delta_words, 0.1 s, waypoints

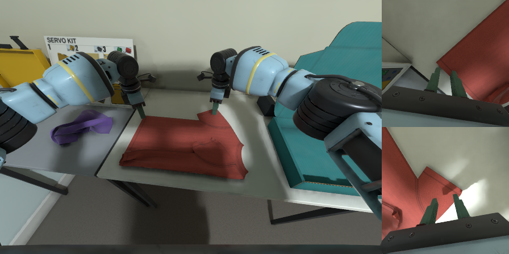R 113 385 450, 1 100 -1, 31 0 95, 37. L -217 382 416, -1 100 0, 46 1 -89, 26. Base. Head 0 49. Camera 425, 0 75 66, 100 0 0

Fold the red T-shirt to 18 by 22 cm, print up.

R down 4 away 2 tipaway 0 L down 4 away 1 cw 1 E497500
